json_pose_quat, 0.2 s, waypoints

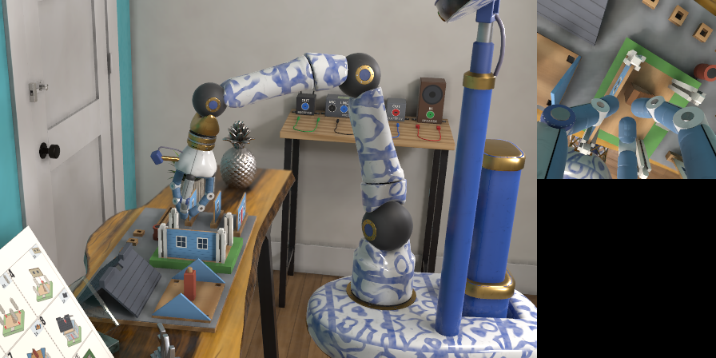R 505 20 141, 20 3 -98, -11 -99 -5, 14, tips 0 -17 147, 11 8 146, -12 8 146. Base. Camera 316 1500 753, 1 -94 -34, -100 -2 3
{"arm": {"position": [0.505, 0.020, 0.141], "rotation": [0.019, -0.993, 0.057, -0.101], "gripper": 0.014, "thumb": [0.000, -0.017, 0.147], "index": [0.011, 0.008, 0.146], "middle": [-0.012, 0.008, 0.146]}, "base": [0.000, 0.000, 0.000]}

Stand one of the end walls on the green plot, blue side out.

{"arm": {"position": [0.508, -0.022, 0.159], "rotation": [-0.027, -0.992, 0.096, -0.083], "gripper": 0.023, "thumb": [0.000, -0.021, 0.146], "index": [0.017, 0.010, 0.146], "middle": [-0.017, 0.010, 0.147]}}
